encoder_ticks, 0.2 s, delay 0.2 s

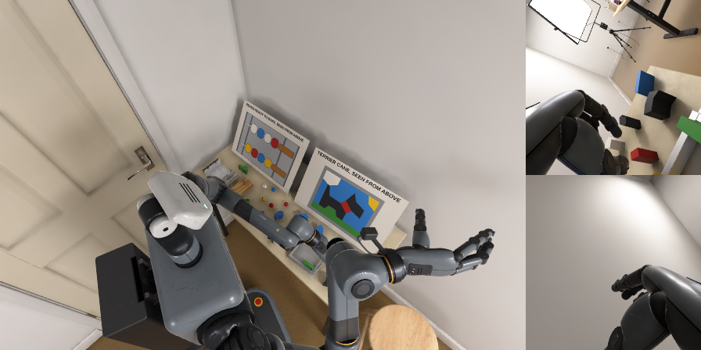R joints 33 24 -10 137 -14 -83 105, 559 -206 674, 89 44 -13, 46 -86 23, 96, tips 17 -13 122, 29 106 123, 6 107 125, -18 107 121. L joints 13 35 -58 104 20 -26 -22, 484 -8 74, 48 -10 -87, -15 97 -19, 12, tips 17 -26 123, 25 -67 125, 6 -44 75, -13 -40 66. Torso joints 759. Base. Camera 157 -317 1249, 17 56 -81, 91 -40 -9
2426,2323,1936,3610,1889,1101,3244,96,17,-13,122,29,106,123,6,107,125,-18,107,121,2200,2446,1385,3230,2277,1747,1795,12,17,-26,123,25,-67,125,6,-44,75,-13,-40,66,759,0,0,2048

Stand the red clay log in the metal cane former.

2425,2323,1936,3610,1889,1101,3244,96,17,-13,122,29,106,124,6,107,125,-18,107,121,2165,2407,1407,3204,2213,1750,1802,13,17,-27,123,25,-66,125,6,-43,74,-13,-41,66,759,0,0,2048
